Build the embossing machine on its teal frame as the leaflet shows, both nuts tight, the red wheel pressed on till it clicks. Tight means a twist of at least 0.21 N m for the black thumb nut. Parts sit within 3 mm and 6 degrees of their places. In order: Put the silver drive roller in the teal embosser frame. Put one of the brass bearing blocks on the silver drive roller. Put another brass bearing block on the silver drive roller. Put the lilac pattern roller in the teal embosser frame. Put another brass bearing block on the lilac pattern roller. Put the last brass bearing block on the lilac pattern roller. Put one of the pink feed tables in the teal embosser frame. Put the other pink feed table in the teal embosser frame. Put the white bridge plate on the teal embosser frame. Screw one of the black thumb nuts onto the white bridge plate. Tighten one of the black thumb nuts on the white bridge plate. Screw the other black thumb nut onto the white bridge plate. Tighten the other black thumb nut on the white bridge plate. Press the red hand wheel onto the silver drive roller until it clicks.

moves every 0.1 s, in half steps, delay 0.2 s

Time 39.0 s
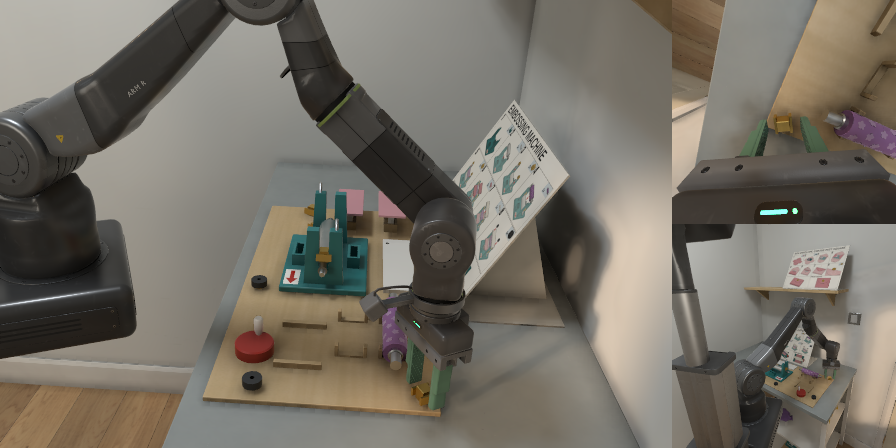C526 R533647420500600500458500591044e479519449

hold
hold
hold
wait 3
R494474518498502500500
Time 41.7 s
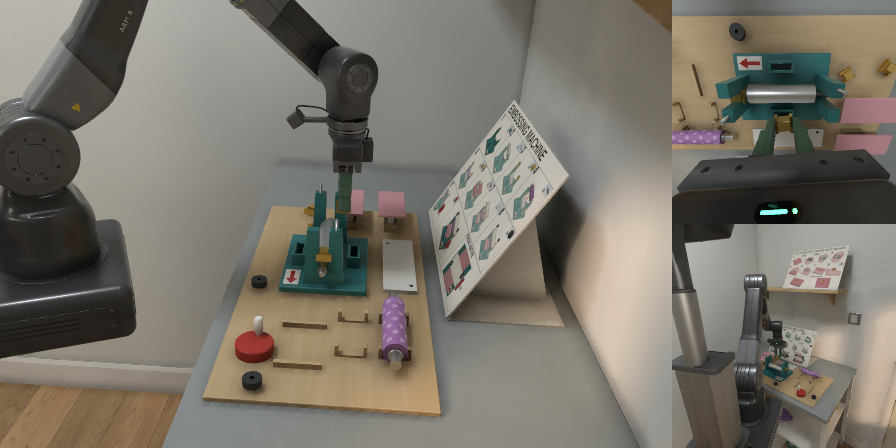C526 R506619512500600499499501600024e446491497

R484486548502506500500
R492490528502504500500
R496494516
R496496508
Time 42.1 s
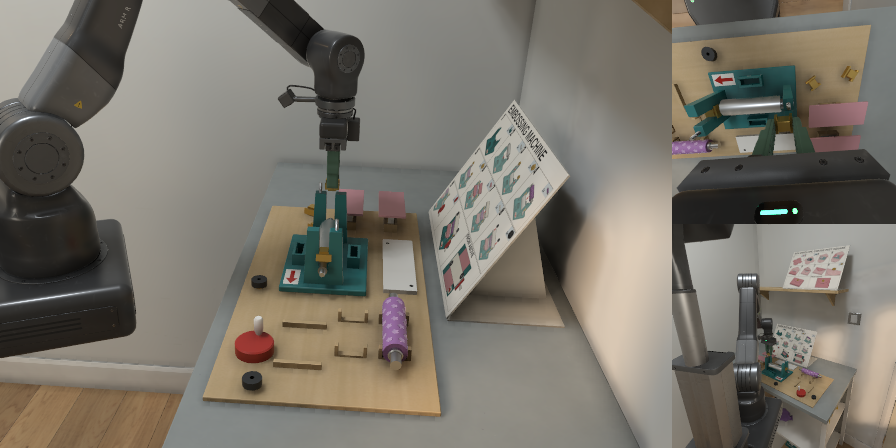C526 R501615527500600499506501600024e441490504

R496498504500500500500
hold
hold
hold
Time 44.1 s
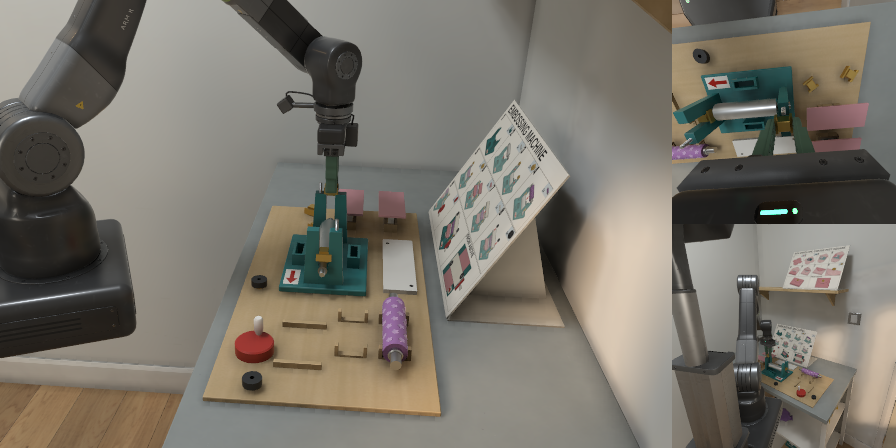C526 R501619528501600500507500600024e442492506

R500548498
R500530498
R500516498
R500508498
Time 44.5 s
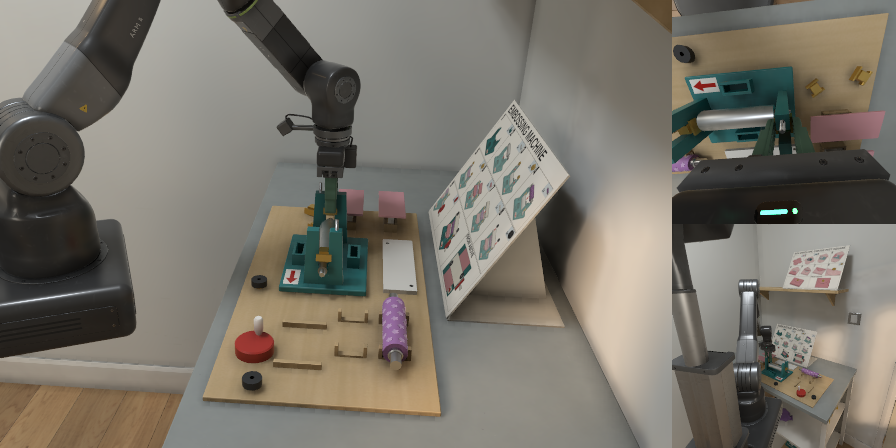C526 R501630528501600500507500600024e448497510

hold
hold
R500500498500500500530
hold
hold
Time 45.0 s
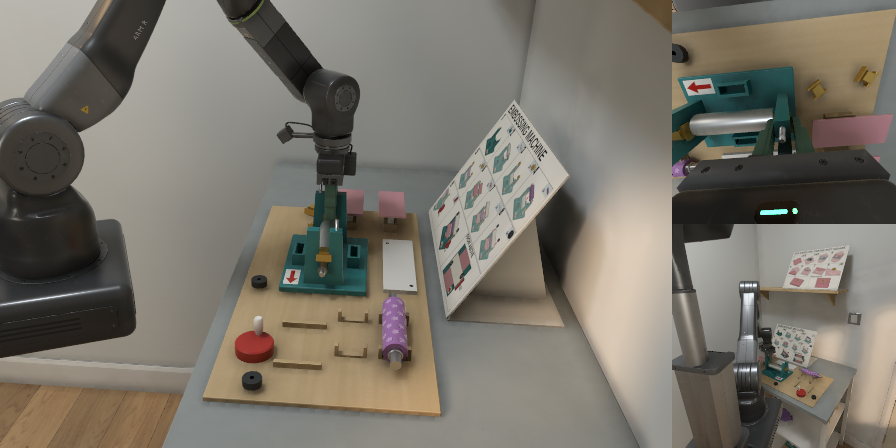C526 R501632528501600500507500600024e449498511

hold
hold
hold
R498498498
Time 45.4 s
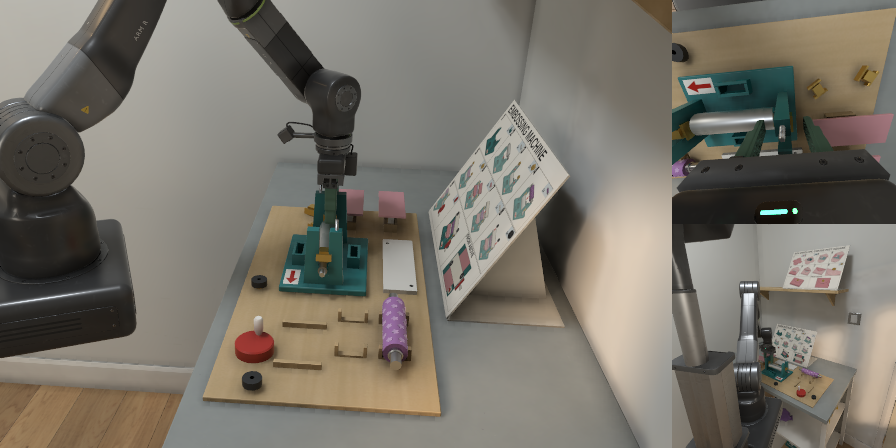C526 R501632528501600500507500600054e449498511

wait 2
R498464498500506500500
R498430498500514504500
R498422490502524508500
R502434480502530512500
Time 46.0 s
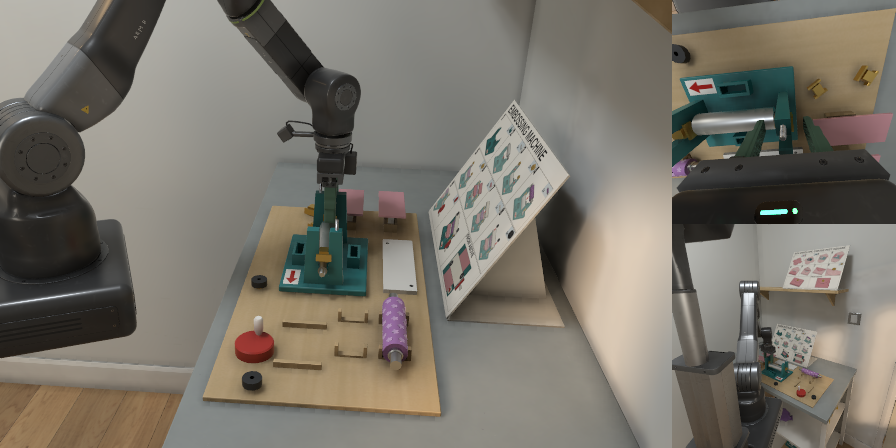C526 R501630528501600500509500600054e448497510

R508448466504532512500
R510462454504534512500
R512472444504534512500
R516478438504534512500
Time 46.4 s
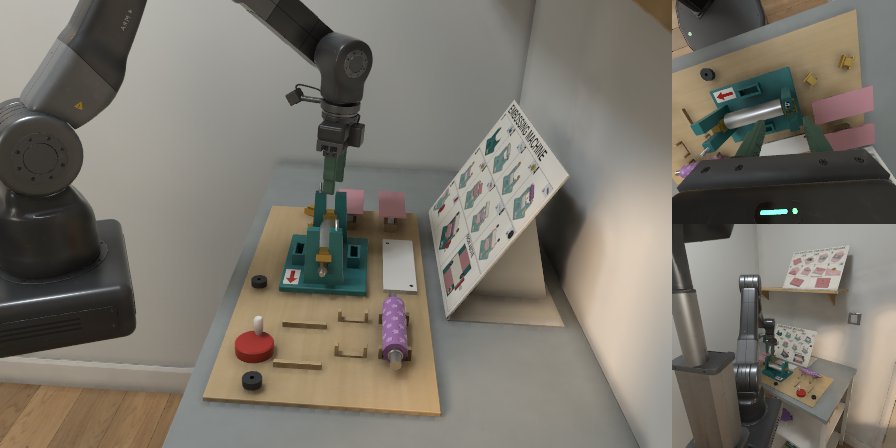C526 R502615524494600502529500596054e443491502

R518484432506534510500
R518490428508534510500
R522494424508534510500
R524498422506534510500
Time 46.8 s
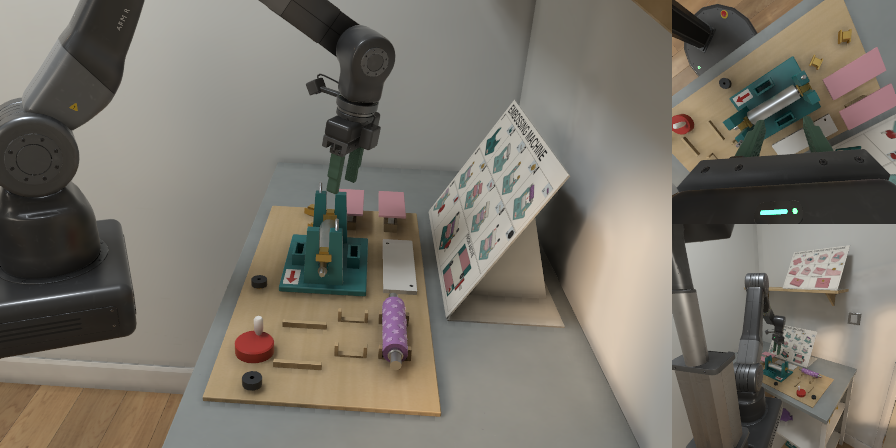C526 R505610511486599509553500585054e446490493

R522500422508534508500
R522504424508534508500
R522508424508532508500
R522514428510532506500
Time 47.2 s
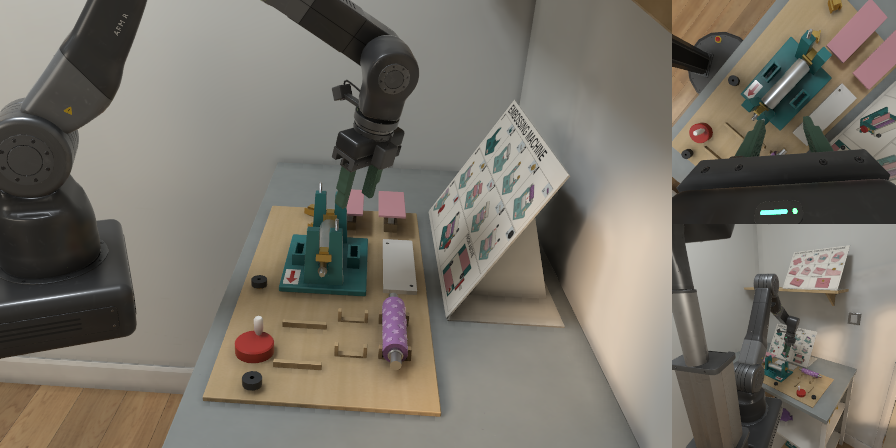C526 R511610494483597519574500568054e451491483

R522520432510534506500
R520526436510534506500
R520530438512534504500
R518536440512534504500
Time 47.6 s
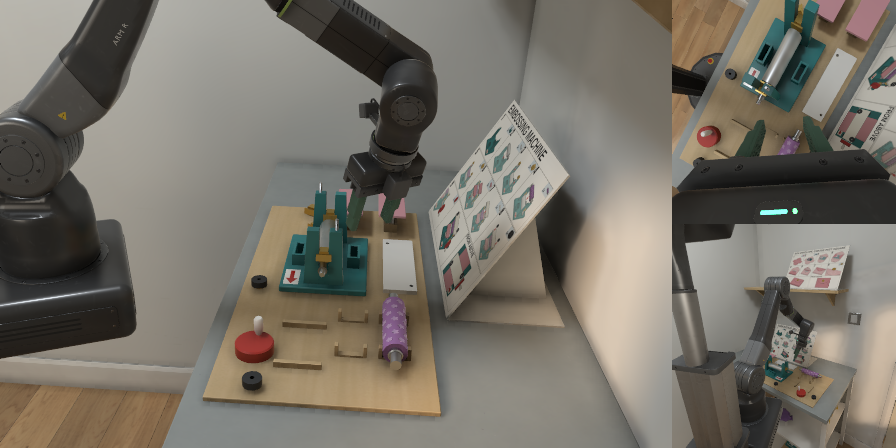C526 R516613478484594531588500547054e458494472

R520542444512534502500
R520548448510534502500
R518554450510534502500
R516556454512532500500
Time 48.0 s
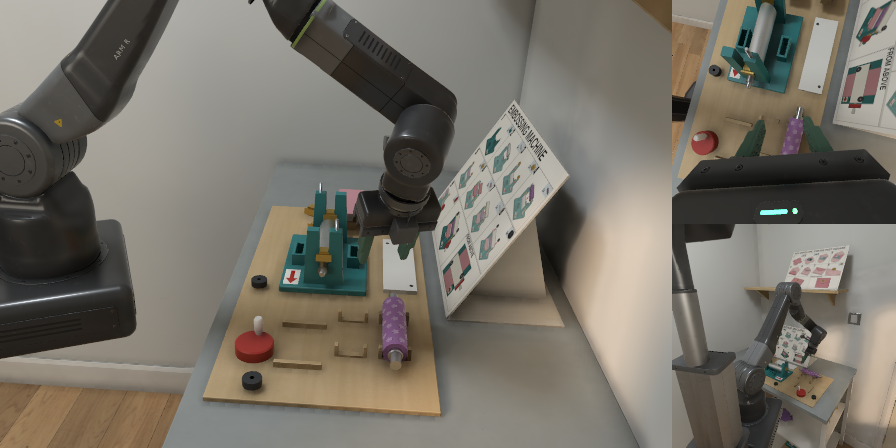C526 R521621464490590543598500522054e465501461

R512546464510524498500
R508532476506516498500
R504518488502510500500
R502508494500506500500
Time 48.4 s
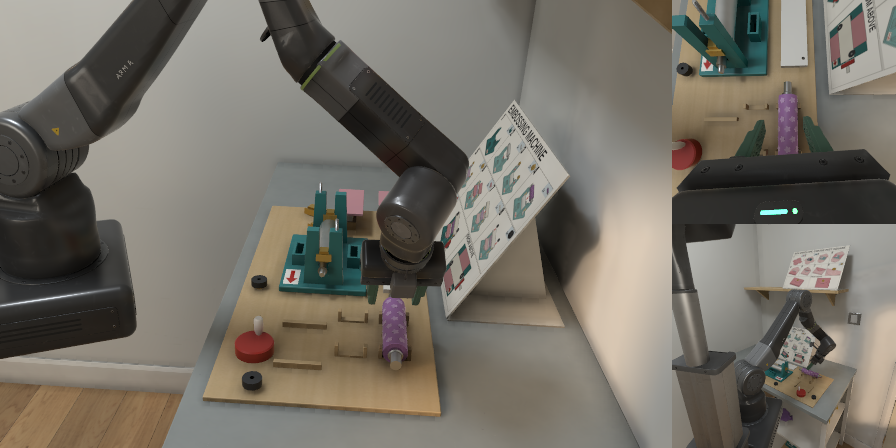C526 R525633454500586551600500499054e472509451

R500504496500504500500
R498502498
hold
hold
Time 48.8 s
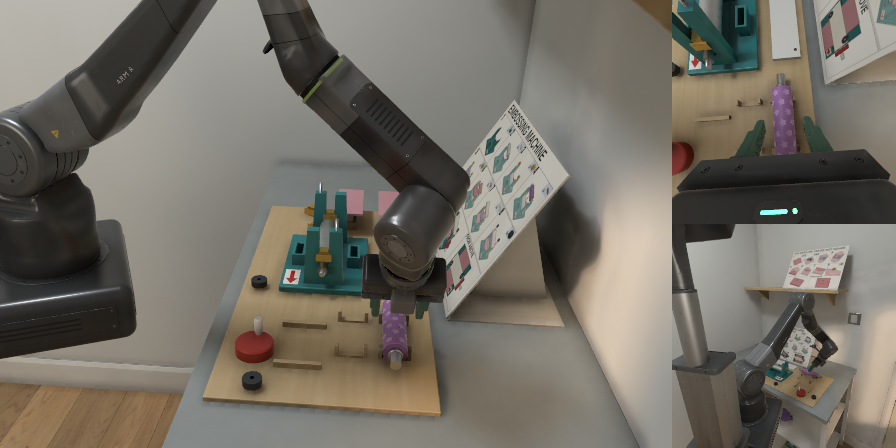C526 R526636452503585552600500494054e473512448

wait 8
R496498502
hold
R498498502
hold
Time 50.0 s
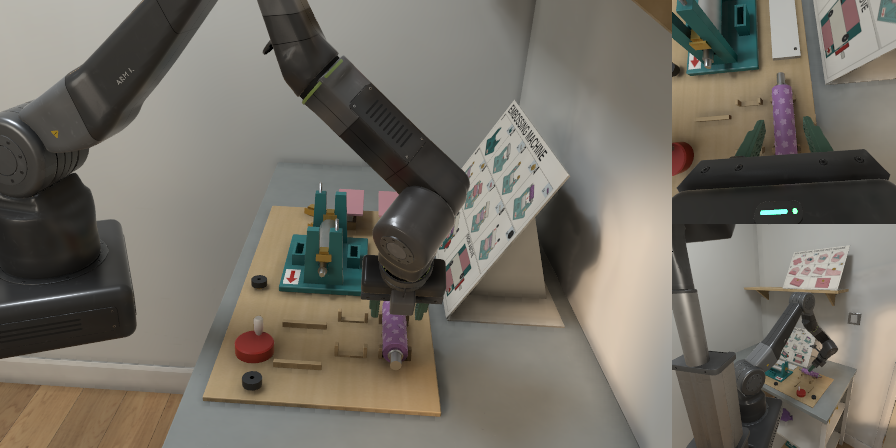C526 R526636452503585552600500493054e473512448

R498502504
R498520518502502498500
R498538532
R498540532
R498534524
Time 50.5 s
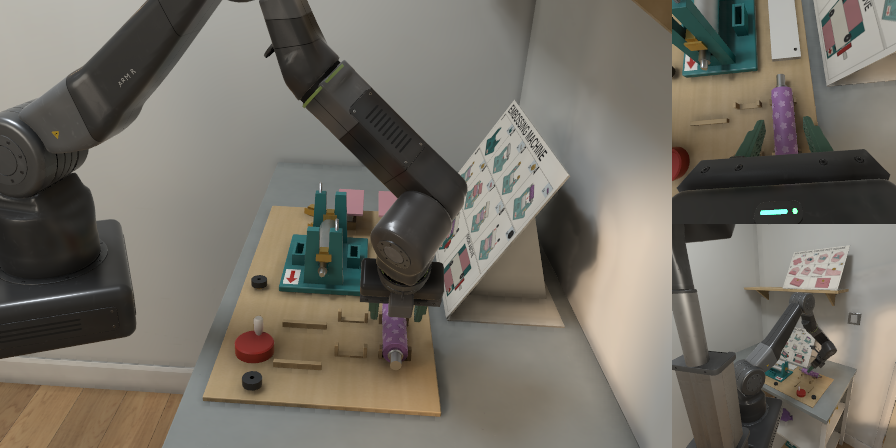C526 R526640455504585553600500493054e474513449

R498522516
R498512510
hold
hold
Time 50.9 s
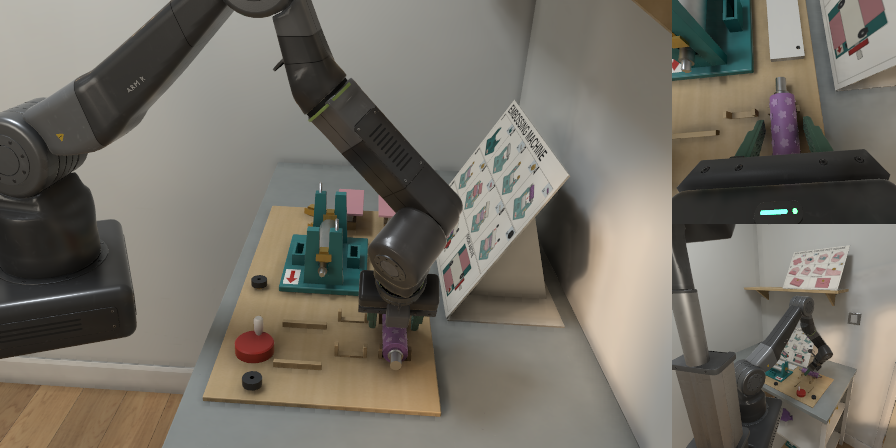C526 R526646459504585553600500493054e478517451

hold
R498498500500500500460
R498498500500500500460
R498498500500500500460
R498498502500500500460
R496498502500500500464
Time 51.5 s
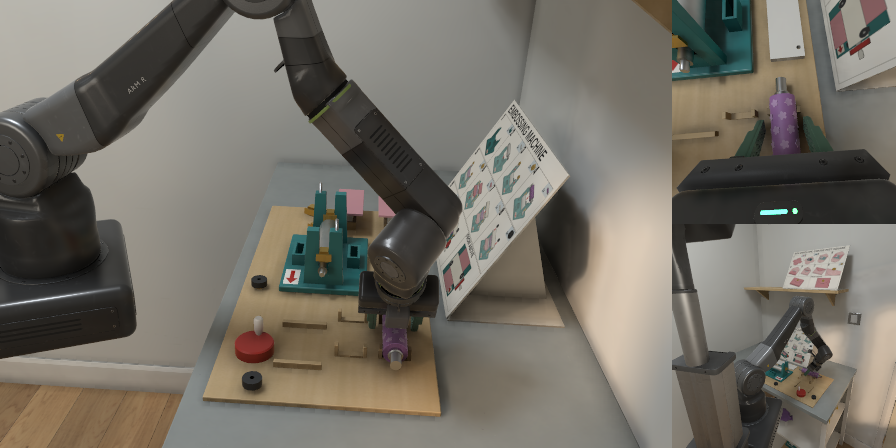C526 R526647460504585553600500493050e478517451

hold
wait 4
R494470506
R492440512
R486418524
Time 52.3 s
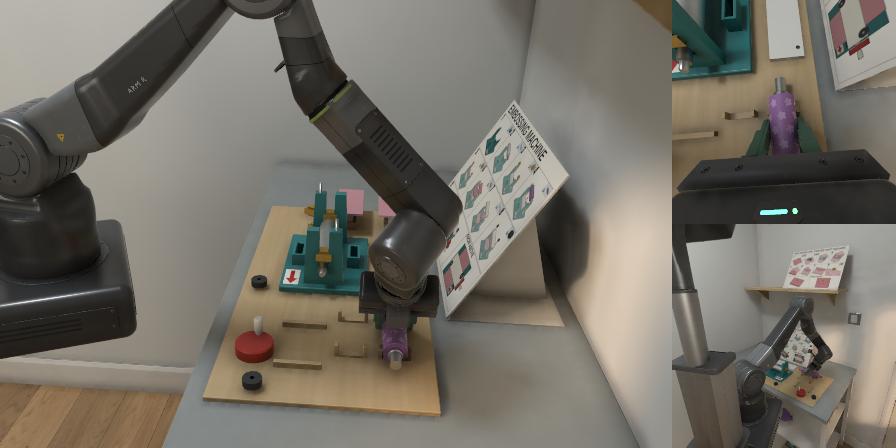C526 R526647460504585553600500493035e478517451

R480408536
R476406548
R472412558
R468424566
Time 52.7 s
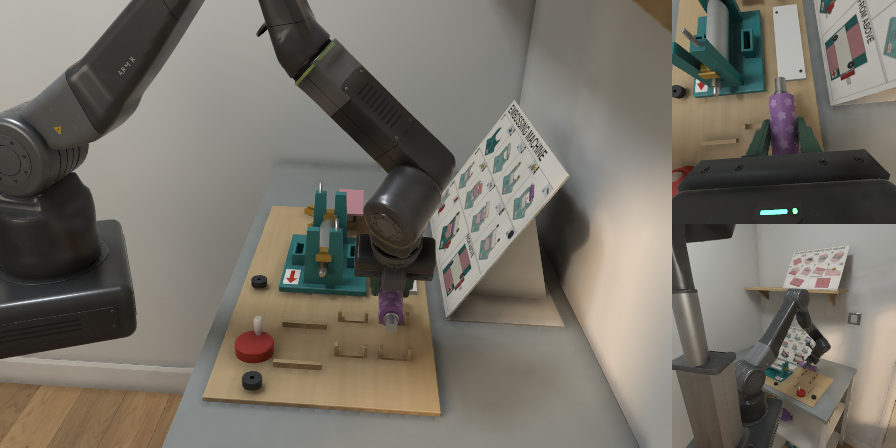C526 R523631465504585553600500492035e469506456

R464434574
R460450582
R456464588
R454478592
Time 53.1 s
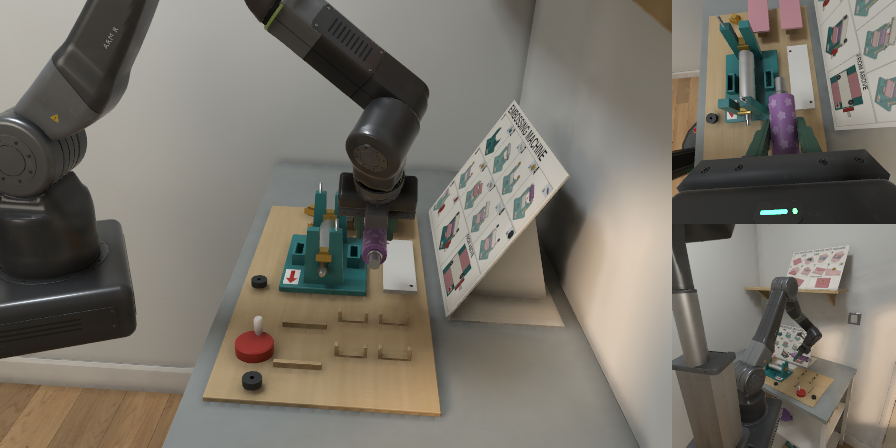C526 R517614479504585553600500492035e456493465

R454490592
R454500592
R456506588
R466510566
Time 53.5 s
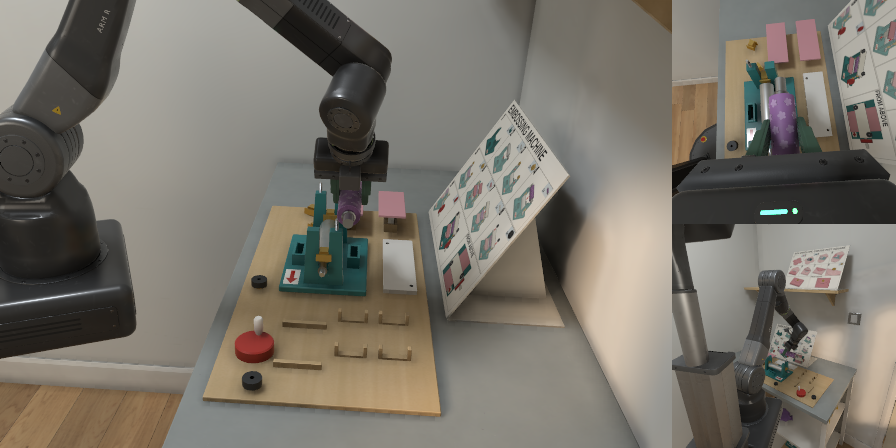C526 R508610499504585553600500493035e446487475

R480514538
R488512518
R494506510
R494500506
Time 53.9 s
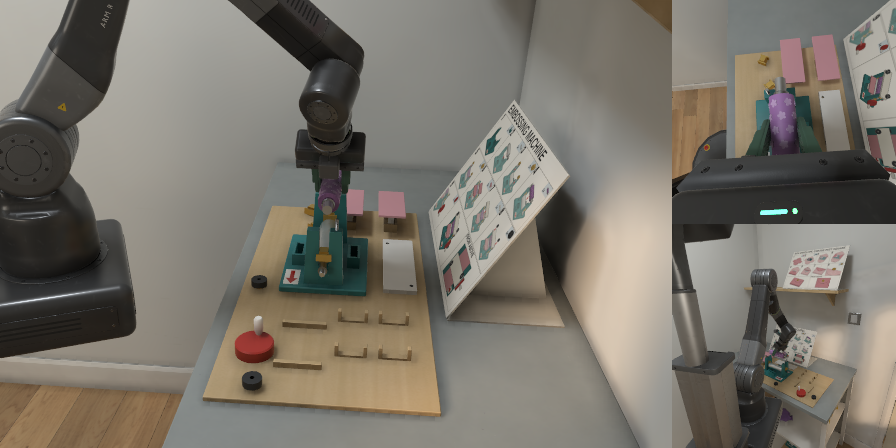C526 R501613514504585553600500493035e444486482

hold
R498498500
R498498500
R498498500
